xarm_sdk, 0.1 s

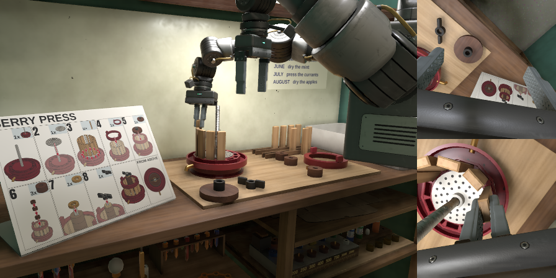R 683 -106 981, -5 23 -97, 98 22 0, 11. L 363 134 1132, 0 0 -100, 0 100 0, 110. Base. Camera 14 876 1169, 53 -83 -20, -84 -54 2
right.set_servo_cartesian([682.7, -106.1, 981.0, -179.9, -13.9, 102.6])
right.set_gripper_position(86)
left.set_servo_cartesian([362.6, 134.2, 1132.0, -180.0, 0.0, -179.9])
left.set_gripper_position(850)
base.move(0.0, 0.0, 0.0)

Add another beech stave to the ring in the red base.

right.set_servo_cartesian([682.8, -106.1, 971.9, -179.7, -13.8, 102.6])
right.set_gripper_position(1)
left.set_servo_cartesian([362.7, 134.2, 1132.0, -180.0, 0.0, -179.9])
